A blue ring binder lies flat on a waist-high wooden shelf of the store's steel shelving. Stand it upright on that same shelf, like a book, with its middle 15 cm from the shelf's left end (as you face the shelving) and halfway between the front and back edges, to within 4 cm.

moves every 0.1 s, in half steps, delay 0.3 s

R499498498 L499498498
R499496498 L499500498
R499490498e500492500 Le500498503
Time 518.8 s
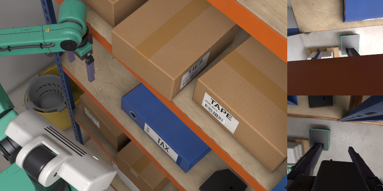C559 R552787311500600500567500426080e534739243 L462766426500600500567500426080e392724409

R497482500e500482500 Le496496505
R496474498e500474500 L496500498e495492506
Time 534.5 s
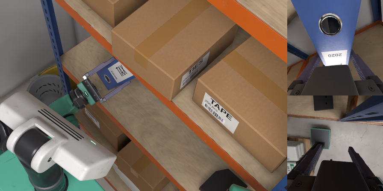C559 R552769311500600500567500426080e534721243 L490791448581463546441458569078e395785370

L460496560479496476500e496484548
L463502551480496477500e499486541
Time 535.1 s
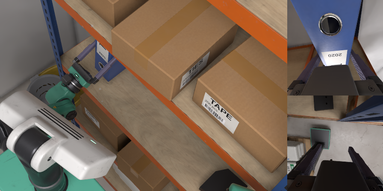C559 R552769312500600500567500426080e534721243 L478791468568457559433496574077e394780384

hold
hold
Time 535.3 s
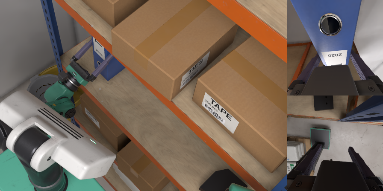C559 R552769312500600500567500426080e534721242 L476792470567456560434501575077e394779386

hold
hold
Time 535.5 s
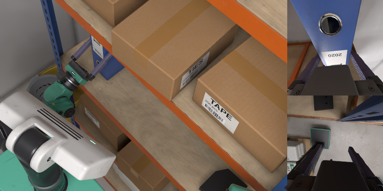C559 R552769311500600500567500426080e534721243 L476792470567456560434501575077e394779387

hold
L499500498498498501510
hold
L495500496
L486500488
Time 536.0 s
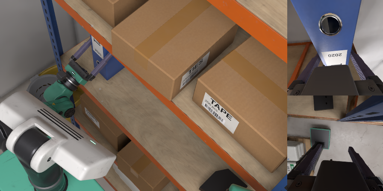C559 R552769311500600500567500426080e534721243 L476792470567456560434501575077e394779386

L472500476
L457500463
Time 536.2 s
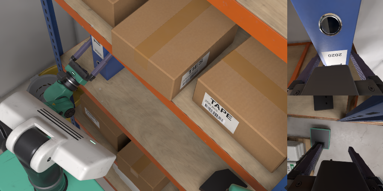C559 R552769311500600500567500426080e534721243 L476792470567456560433501575080e394779386

L447500453
L440498445
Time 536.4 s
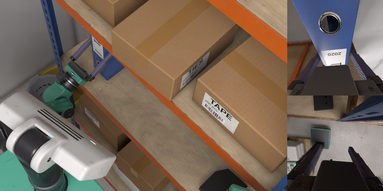C559 R552769311500600500567500426080e534721243 L474792468567457561433501574080e391778384

L444498450
L457498460
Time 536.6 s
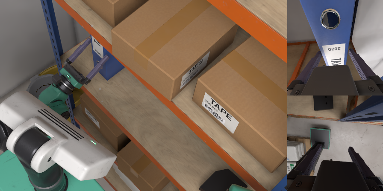C559 R552769311500600500567500426080e534721243 L469793464567457561433501574080e386775381

L473498475
L487500490
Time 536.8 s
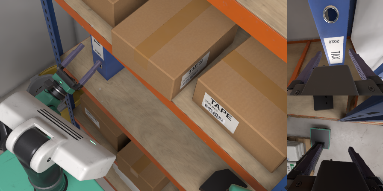C559 R552769311500600500567500426080e534721243 L463793458567458561433501574080e382772378

hold
hold
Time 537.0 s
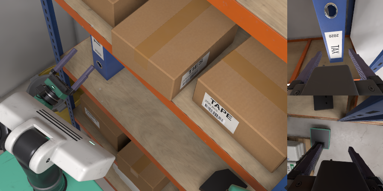C559 R552769311500600500567500426080e534721243 L459792455567457561433501574080e380770376

hold
hold
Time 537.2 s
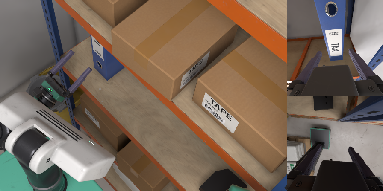C559 R552769311500600500567500426080e534721243 L458793454567457561433501574080e380770376

hold
hold
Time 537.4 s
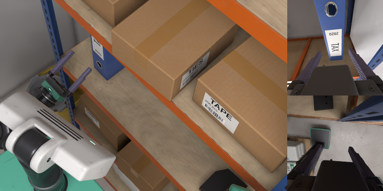C559 R552769311500600500567500426080e534721243 L458793454567457561433501574080e380770376

hold
hold
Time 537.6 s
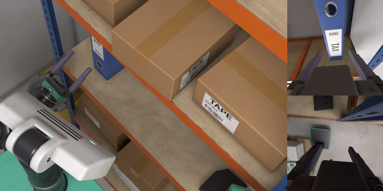C559 R552769311500600500567500426080e534721243 L458793454567457561433501574080e380770376

hold
hold
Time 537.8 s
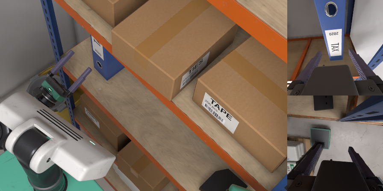C559 R552769311500600500567500426080e534721243 L458793454567457561433501574080e380770376

hold
hold
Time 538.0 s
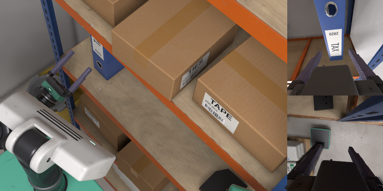C559 R552769311500600500567500426080e534721243 L458793454567457561433501574080e380770376

hold
hold
